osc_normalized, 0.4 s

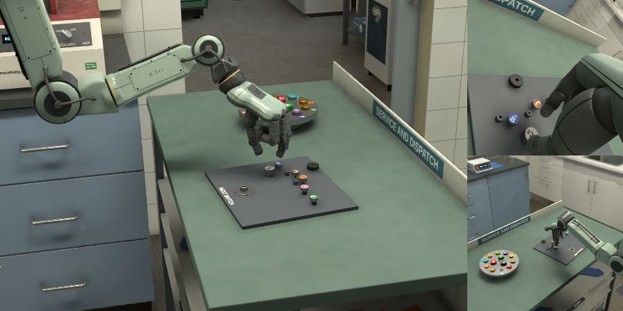R 604 -111 953, 4 -2 -100, 75 -66 4, 18, tips 20 30 149, 20 82 151, 8 52 90, -13 49 80. Base. Camera 75 -1654 1640, 25 88 -39, 96 -29 -3

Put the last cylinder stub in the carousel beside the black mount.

[-0.008, -0.038, -0.086, 0.005, -0.002, -0.013, 0.70, 0.000, 0.000, 0.000, 0.000, 0.000, 0.000, 0.000, 0.000, 0.000, 0.000, 0.000, 0.000, 0.000, 0.000, 0.000]
